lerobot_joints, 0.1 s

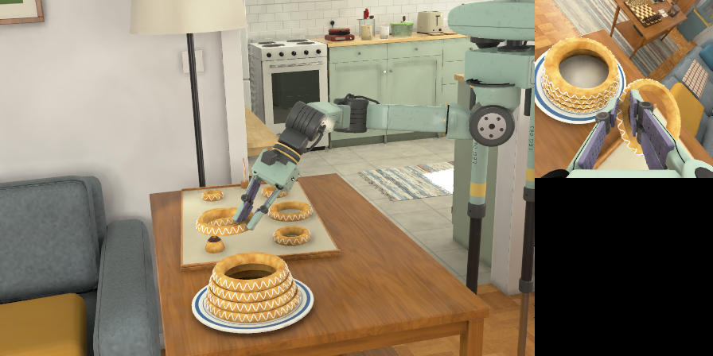R joints 48 92 -81 90 -115 68 11, 940 -20 141, 66 4 -75, 45 -82 35, 18. Torso joints 618. Base. Camera 1523 1100 614, -47 -83 -29, -86 51 -5
{"j1.pos": 47.7, "j2.pos": 92.3, "j3.pos": -80.6, "j4.pos": 89.8, "j5.pos": -114.5, "j6.pos": 67.8, "j7.pos": 10.6, "grip.pos": 15, "t1.pos": 618.1, "forward.pos": 0.0, "left.pos": 0.0, "turn_left.pos": 0.0}

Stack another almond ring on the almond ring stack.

{"j1.pos": 42.4, "j2.pos": 93.6, "j3.pos": -80.1, "j4.pos": 87.8, "j5.pos": -114.0, "j6.pos": 68.1, "j7.pos": 10.9, "grip.pos": 11, "t1.pos": 618.1, "forward.pos": -0.1, "left.pos": 0.0, "turn_left.pos": 0.0}
